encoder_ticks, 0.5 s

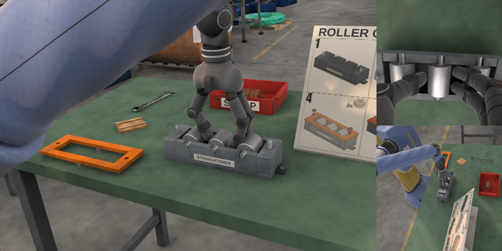R joints 130 39 -123 121 -69 22 -117, 652 -206 916, 1 0 -100, 25 -97 0, 43, tips 0 -33 176, 15 33 178, -15 33 178. Torso joints 515. Base. Camera 63 -713 1306, 63 65 -42, 69 -72 -8
3523,2489,649,3428,1260,2293,717,43,0,-33,176,15,33,178,-15,33,178,515,0,0,2048

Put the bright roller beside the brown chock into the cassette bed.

3541,2490,648,3426,1259,2313,714,45,0,-34,175,15,33,178,-15,33,178,515,0,0,2048
